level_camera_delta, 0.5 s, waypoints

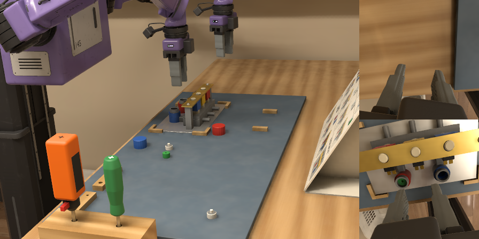R -30 435 1554, 1 100 0, -32 1 -95, 35. L 118 430 1839, 0 100 0, -58 -1 -82, 40. Base. Camera 558, -2 34 94, 100 7 0

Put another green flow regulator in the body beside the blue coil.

R463495285500500500502 L500500499500500500500 B500500500
